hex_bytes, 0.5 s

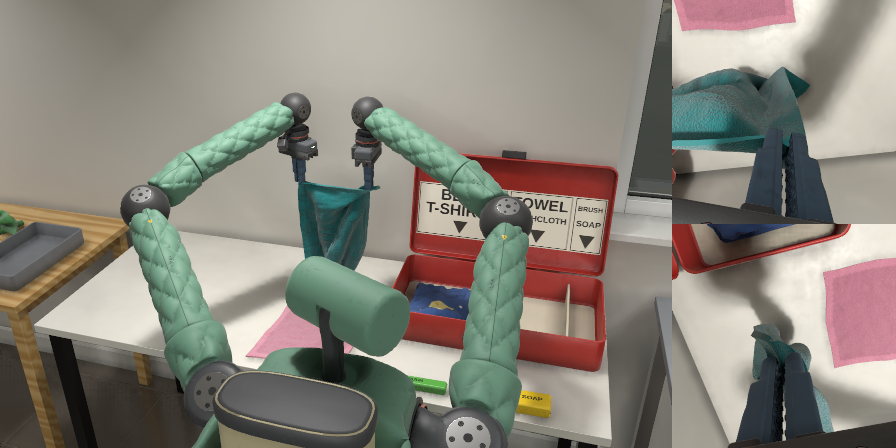R 74 736 1732, 1 100 2, -32 2 -95, 4. L -124 737 1796, 1 100 3, -78 -1 62, 5. Base. Camera 1146, -1 44 90, 100 3 0

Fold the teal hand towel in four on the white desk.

8079274C58A58077EDFFF8FF79C4C47C476C800F19800800800
